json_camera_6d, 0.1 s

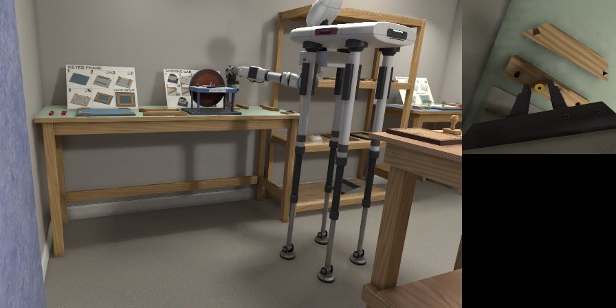R -4 -405 2556, -4 97 25, 93 13 -35, 34. Base. Camera 1111, 5 -97 -25
{"arm": {"position": [-0.004, -0.405, 2.556], "rotation": [0.373, -0.213, 0.903, 0.927, 0.129, -0.352], "gripper": 0.034}, "base": [0.000, 0.000, 0.000]}

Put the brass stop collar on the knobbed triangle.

{"arm": {"position": [-0.004, -0.400, 2.557], "rotation": [0.373, -0.214, 0.903, 0.927, 0.130, -0.352], "gripper": 0.034}, "base": [0.000, 0.000, 0.000]}
